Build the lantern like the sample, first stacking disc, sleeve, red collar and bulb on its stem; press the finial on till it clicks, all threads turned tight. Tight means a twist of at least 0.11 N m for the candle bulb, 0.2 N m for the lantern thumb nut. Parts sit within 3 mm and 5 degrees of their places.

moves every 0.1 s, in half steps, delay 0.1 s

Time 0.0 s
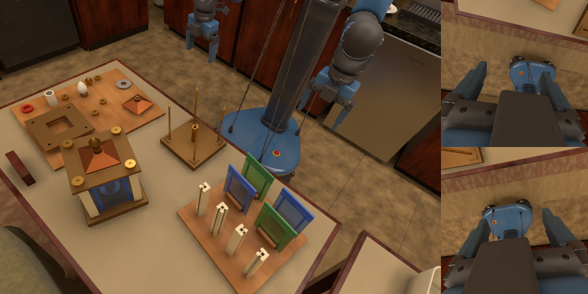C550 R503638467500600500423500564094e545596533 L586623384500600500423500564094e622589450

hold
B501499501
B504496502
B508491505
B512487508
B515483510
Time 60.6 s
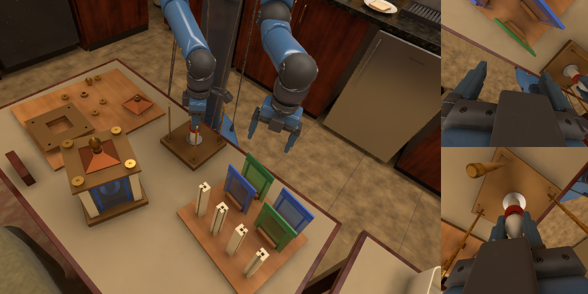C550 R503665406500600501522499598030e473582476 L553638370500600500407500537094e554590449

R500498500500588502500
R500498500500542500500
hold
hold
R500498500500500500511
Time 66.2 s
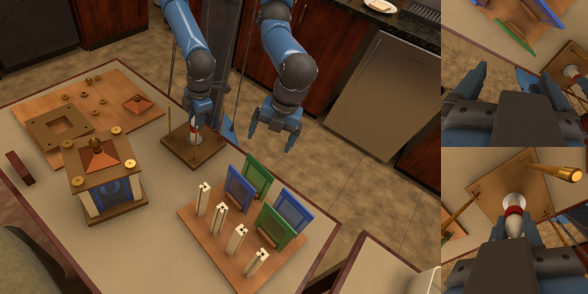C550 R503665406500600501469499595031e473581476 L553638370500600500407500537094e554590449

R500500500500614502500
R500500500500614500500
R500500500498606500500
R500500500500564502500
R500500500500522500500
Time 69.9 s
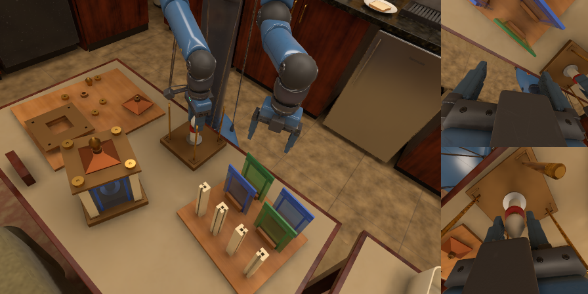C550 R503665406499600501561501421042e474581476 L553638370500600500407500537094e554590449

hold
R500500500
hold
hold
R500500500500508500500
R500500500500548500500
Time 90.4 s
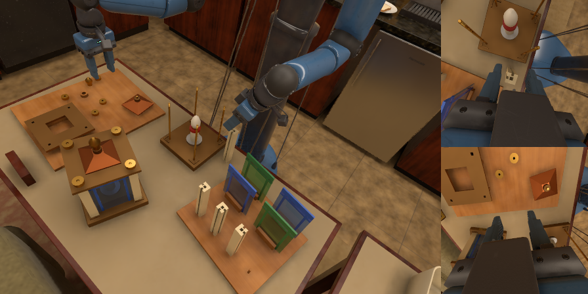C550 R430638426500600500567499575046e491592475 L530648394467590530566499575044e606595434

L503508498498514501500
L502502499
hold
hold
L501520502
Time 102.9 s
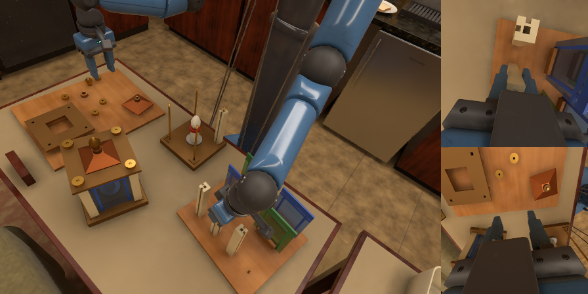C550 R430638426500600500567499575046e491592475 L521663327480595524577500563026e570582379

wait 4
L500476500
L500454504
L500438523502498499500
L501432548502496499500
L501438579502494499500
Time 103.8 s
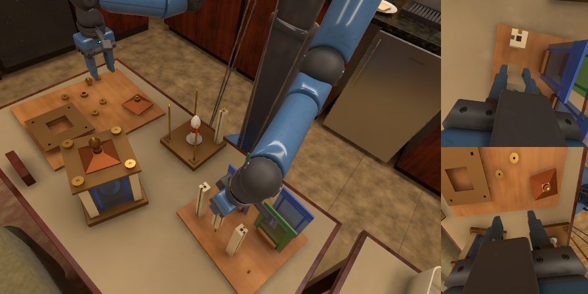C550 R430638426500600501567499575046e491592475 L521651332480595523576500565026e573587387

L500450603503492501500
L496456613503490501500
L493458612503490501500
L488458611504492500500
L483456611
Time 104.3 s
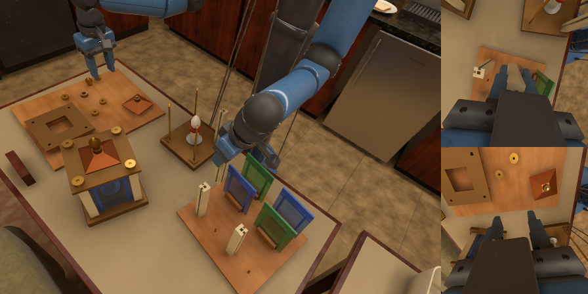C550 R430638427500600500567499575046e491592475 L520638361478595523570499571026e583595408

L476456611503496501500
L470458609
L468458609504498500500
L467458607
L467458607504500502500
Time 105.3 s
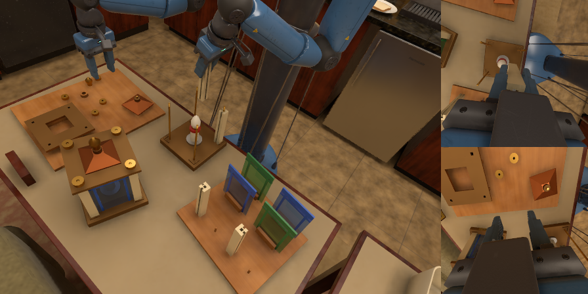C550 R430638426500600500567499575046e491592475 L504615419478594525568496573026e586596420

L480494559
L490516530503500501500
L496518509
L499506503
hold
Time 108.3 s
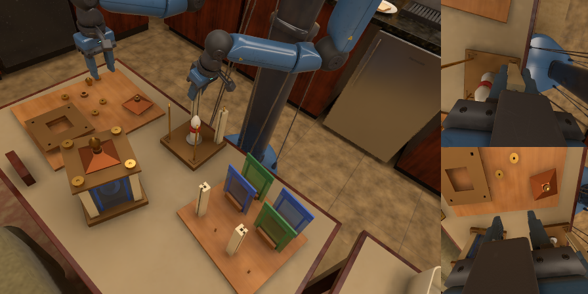C550 R430638426500600500567499575046e491592475 L501656429477595521568500574026e594596422

L500528500
L501514502
L501506502
hold
hold
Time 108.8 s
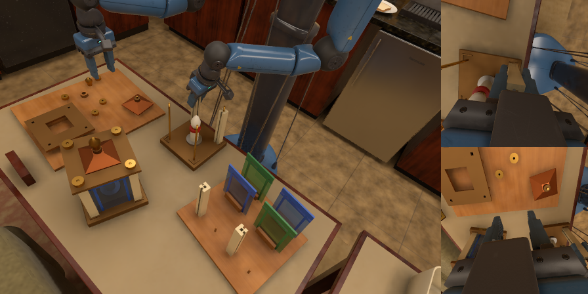C550 R430638426500600500567499575046e491592475 L501661429477595521568500574026e593596422

L500500500502500499518
hold
L501500502500500500500
hold
hold
hold
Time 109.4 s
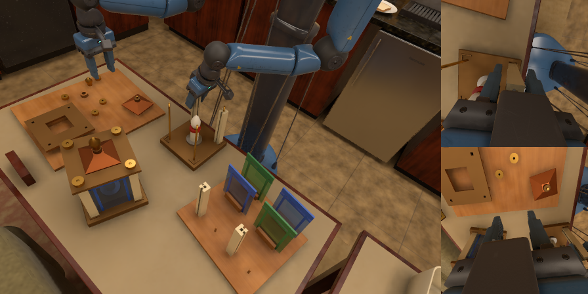C550 R430638426500600500567499575046e491592475 L501661429477595521568500574044e593596422

L500488500
L500468500
L500446500
L500426500
L503418489500496500500
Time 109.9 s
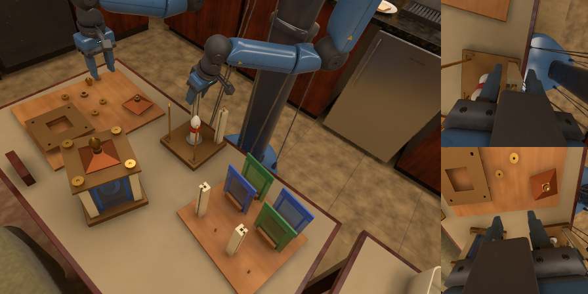C550 R430638426500600500567499575046e491592475 L501652429477595521567500574044e594596422

L507424470500490500500
L514446442500480500500
L521476412500470500500
L526498393500464500500
L529506386500460500500
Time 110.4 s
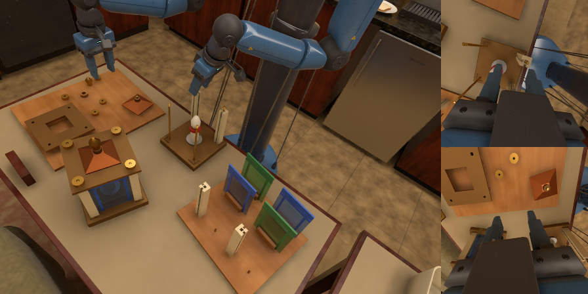C550 R430638427500600500567499575046e491592475 L504638414474595517553500585044e597596423

L530508384499460498500
L528508385499460498500
L528508385497460499500
L528508385497460499500
L530508384500460500500
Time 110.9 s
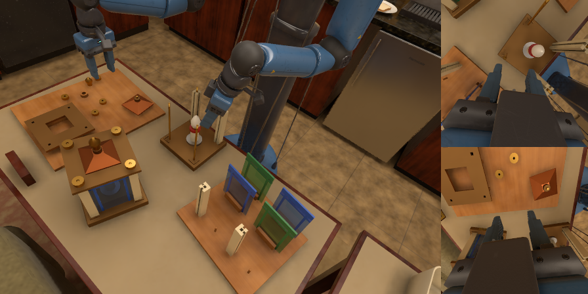C550 R430638427500600500567499575046e491592475 L512640382470595506518500598044e595596423

L530508384500458500500
L530508384497458499500
L530508384497460499500
L532508383499460498500
L532506383499460498500
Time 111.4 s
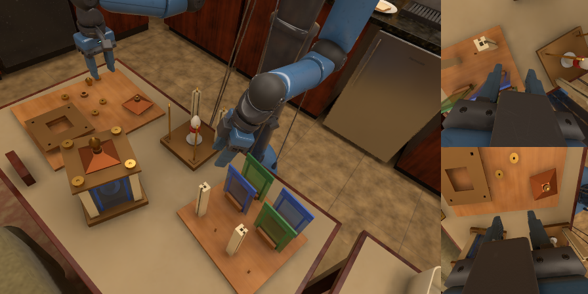C550 R430638426500600500567499575046e491592475 L521642351469595495480499598044e588596414

L530506384497460499500
L530506384497460499500
L530506388497462499500
L528506399499464498500
L522508421500472500500
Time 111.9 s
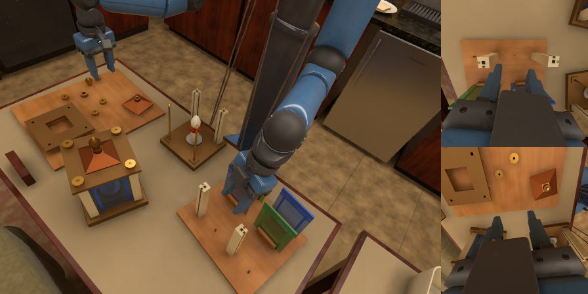C550 R430638426500600500567499575046e491592475 L529644320474595484446500584044e582592398

L514512449498482501500
L508512474497490499500
hold
hold
hold
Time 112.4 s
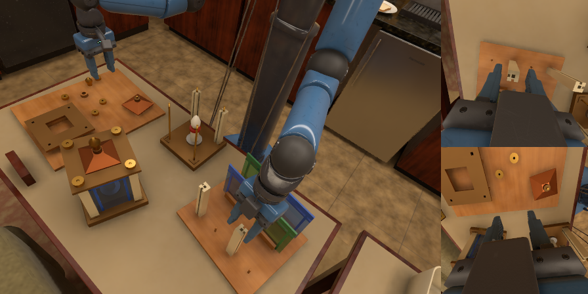C550 R430638426500600500567499575046e491592475 L532646310476595480436500577044e581591394

hold
hold
hold
L500502500
hold
hold
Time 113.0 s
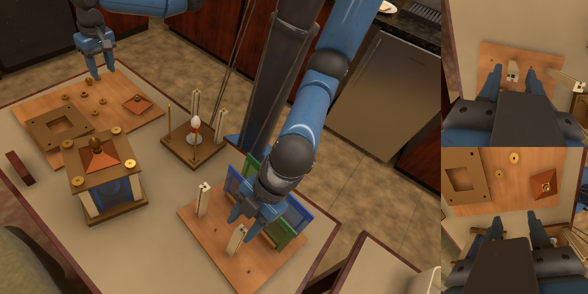C550 R430638426500600500567499575046e491592475 L532646310476595480436500577044e581591394

hold
L500518500
L500540500
L501556502
L501560502
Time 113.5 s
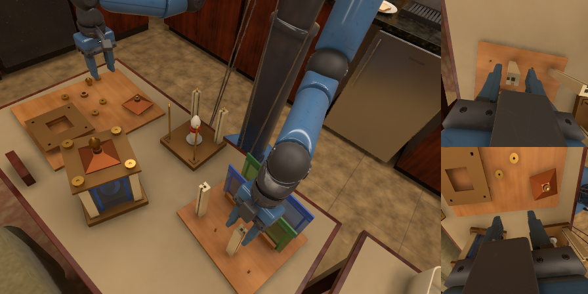C550 R430638426500600500567499575046e491592475 L532656310476595480436500577044e580591393

L501554502
L500540500500502500500
L500520500
hold
hold
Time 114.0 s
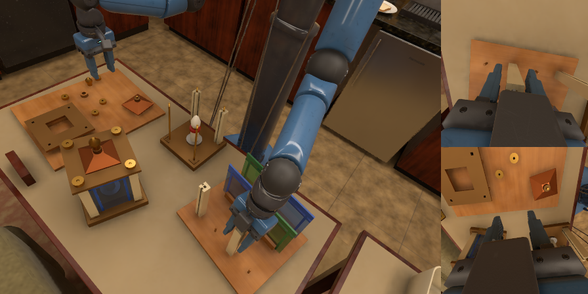C550 R430638426500600500567499575046e491592475 L532663310476595480437500578044e580590392

L500500500500500500460
L500500500500500500460
L500498500500500500460
hold
L500500500500500500460
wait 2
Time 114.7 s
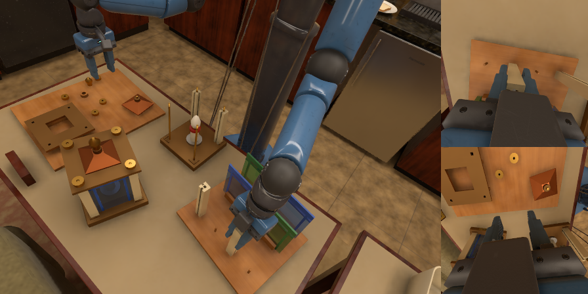C550 R430638427500600500567499575046e491592475 L532663310476595480437500578026e580590392

hold
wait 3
L500480500
L500458500
L499434503
L497418507
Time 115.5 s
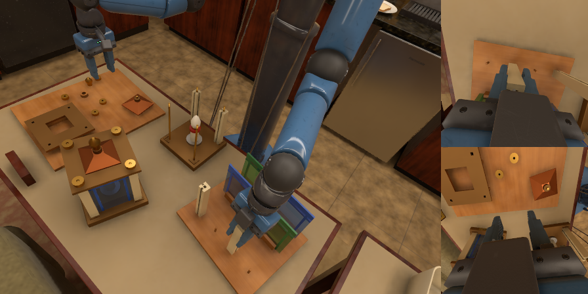C550 R430638426500600500567499575046e491592475 L532655310476595480437500578026e580591394

L494414513500498500500
L489416521
L484420531501498502500
L478424541
L468432559501498502500
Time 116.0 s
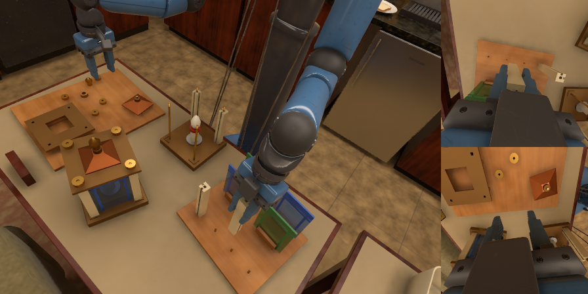C550 R430638426500600500567499575046e491592475 L528632317476595480436500577026e581592398

L459438574
L452452587501496502500
L448466595501496502500
L447478598499496503500
L446484600499496503500
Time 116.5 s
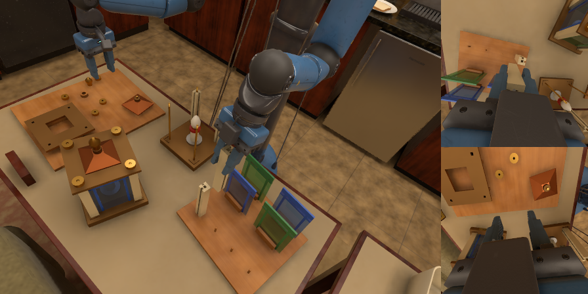C550 R430638427500600500567499575046e491592475 L515621341476595479433499574026e581594408

L446488600501496502500
L446488600502496503500
L446490600502496503500
L446488600501496502500
L446488600501496502500
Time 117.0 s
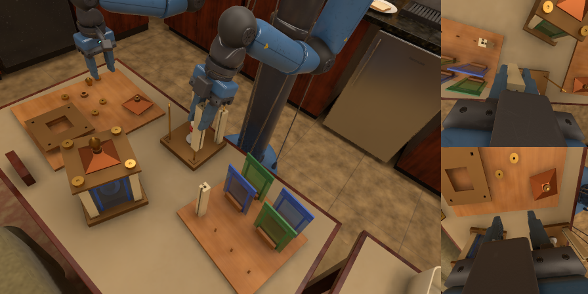C550 R430638426500600500567499575046e491592475 L499617371475594478430498571026e580595415

L446488600501496502500
L445488599501496502500
L445488599500496504500
L449488594
L457490583501498502500
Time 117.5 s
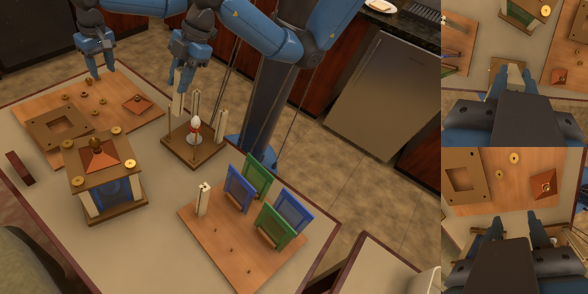C550 R430638426500600500567499575046e491592475 L486615395474594477427496569026e573594419

L470502555
L484514528501498502500
L495512510
L501504502
hold
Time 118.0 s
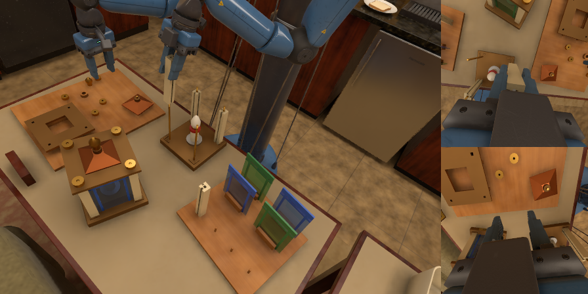C550 R430638426500600500567499575046e491592475 L482616404473594477426496567026e571593421

hold
hold
L501502502
L503506501
L502508499
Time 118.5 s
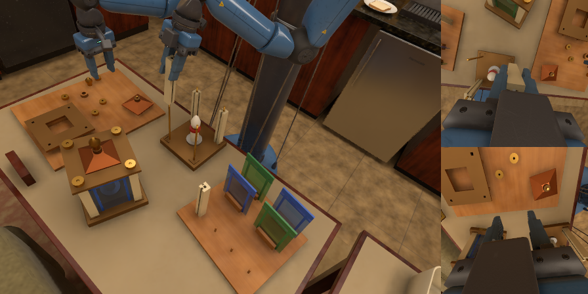C550 R430638427500600500567499575046e491592475 L482617404473594477426496567026e571593421

L502508499
L502510499
L503510501
L501510502
L501510502
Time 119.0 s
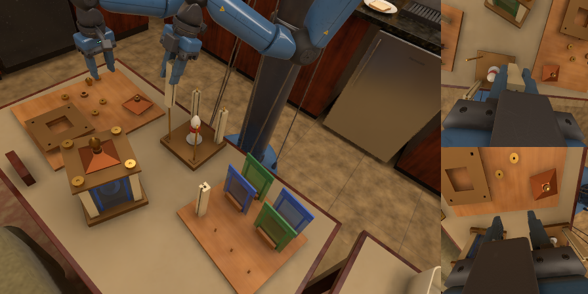C550 R430638426500600500567499575046e491592475 L482620404473593477426495567026e573594421

L503510501
L503506501
hold
hold
L496510500502500492500
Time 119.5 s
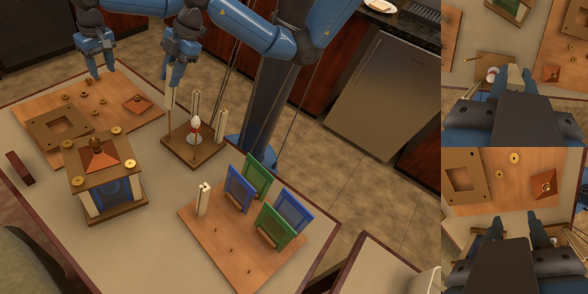C550 R430638426500600500567499575046e491592475 L482622404473594477426496567026e573594421

L490524499502500487500
L493540500501500490500
L496552500501500495500
L500566500
L503576501
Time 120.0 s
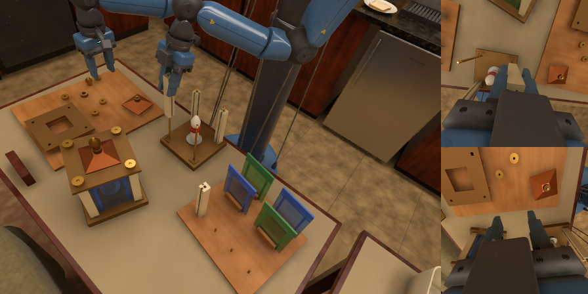C550 R430638426500600500567499575046e491592475 L481637403480595478426500567026e571593421

L503580501
L501578502
L501574502
L503568501
L503550501
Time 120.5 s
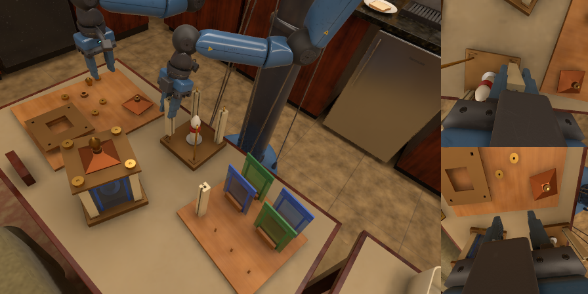C550 R430638426500600500567499575046e491592475 L481656403480595478426500567026e572594421

L503530501
L500514500
L500506500
hold
hold
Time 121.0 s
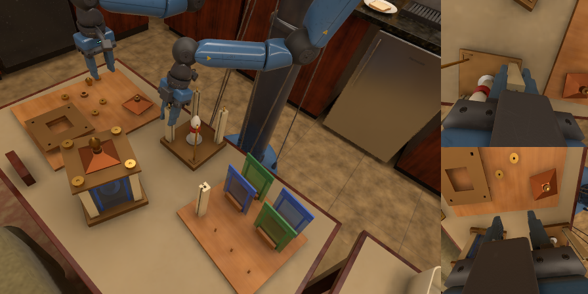C550 R430638427500600500567499575046e491592475 L481661403480595478426500567026e572594421

hold
L500500500498500501518
hold
hold
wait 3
L500488500
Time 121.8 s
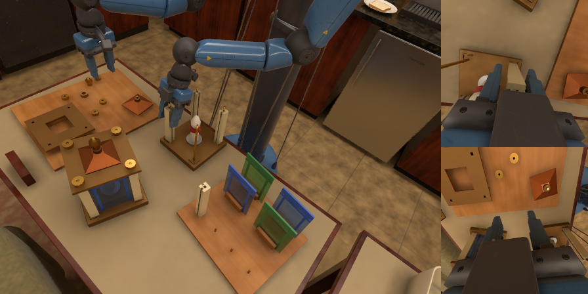C550 R430638426500600500567499575046e491592475 L481661403479595477426500567044e572594421

L500470500
L500448500
L500428500
L502418496500498500500
L506418487502492499500
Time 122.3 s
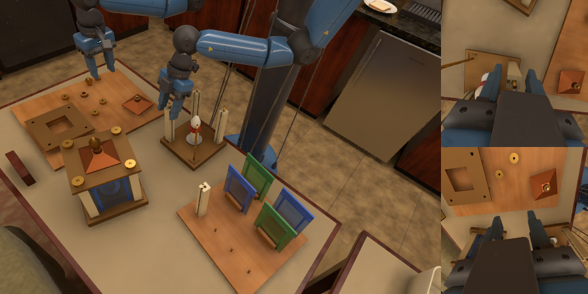C550 R430638426500600500567499575046e491592475 L481645403479595477426500567044e573594421

L514432466502480499500
L527456437500464500500
L540484415499450498500
L548506403499440498500
L548518398498438501500
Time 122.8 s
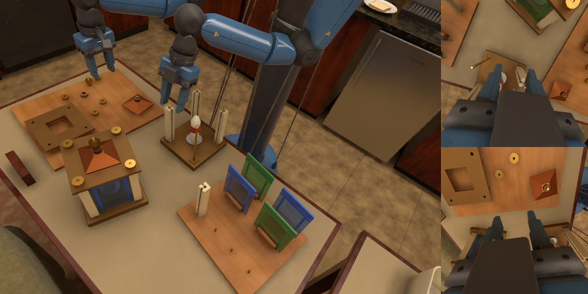C550 R430638427500600500567499575046e491592475 L488635388488595473409500541044e573594418

L550522397498438501500
L549520400499438498500
L549520400499438498500
L549520400500438500500
L548520403498438501500
